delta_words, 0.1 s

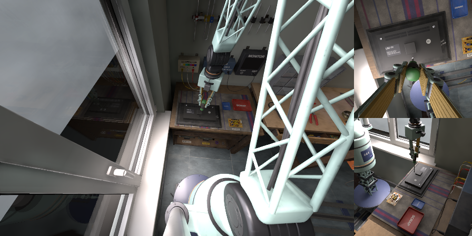R 189 639 538, 0 100 0, 90 0 -44, 31. Camera 882, 0 84 54, 100 0 0

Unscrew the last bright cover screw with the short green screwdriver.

R left 1 down 2 ccw 21 close 30
